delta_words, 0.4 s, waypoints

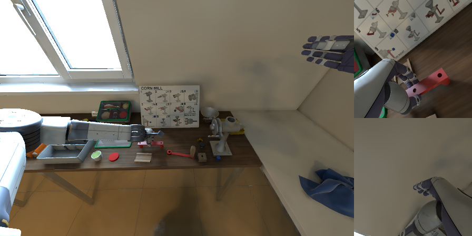R 356 49 358, -79 2 62, 62 4 79, 96, tips 15 -12 123, 21 106 124, 4 106 125, -13 107 122, -28 104 102. L -160 574 448, 1 100 -1, 2 -1 -100, 18, tips 15 -30 124, 24 -63 125, 6 -63 125, -10 -40 60, -21 -39 55. Head -2 40. Camera 621, 0 64 76, 100 0 0

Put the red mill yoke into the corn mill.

R near 1 L right 20 up 38 near 1 tipnear 6 ccw 6 tipright 6 close 15t503476491i498515495m499512495r500499497l500499497
